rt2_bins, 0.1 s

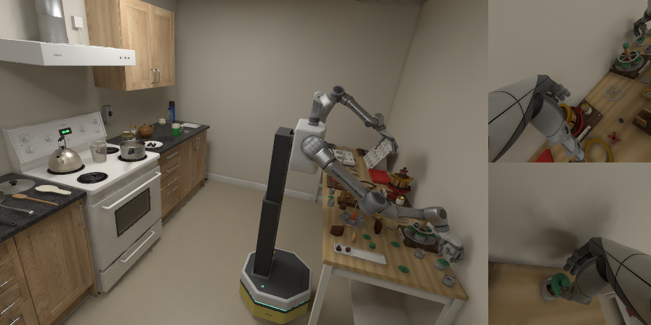R 835 -296 921, 0 0 -100, 87 -50 0, 31, tips 15 27 134, 26 74 136, 7 75 135, -11 43 71. L 589 391 1243, 0 0 -100, -96 29 0, 104, tips 9 10 133, 25 -112 135, 7 -113 135, -11 -113 131. Base. Camera 44 -1620 1772, -22 90 -37, 96 27 9

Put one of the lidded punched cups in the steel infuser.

0 128 127 124 128 128 128 203 128 128 128 128 128 128 128 128 128 128 128 128 128 128 128 128 128 128 0 128 128 128 128 128 128 128 128 128 128 128 128 128 128 128
